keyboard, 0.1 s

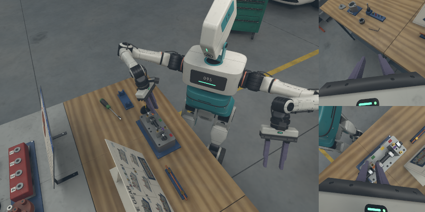R -69 876 786, 27 96 -11, -40 0 -92, 26. L 440 833 409, -6 82 -57, -96 10 25, 50. Base. Camera 1025, -4 73 68, 100 5 0

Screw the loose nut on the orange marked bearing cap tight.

R> d1 r1 q7 j1
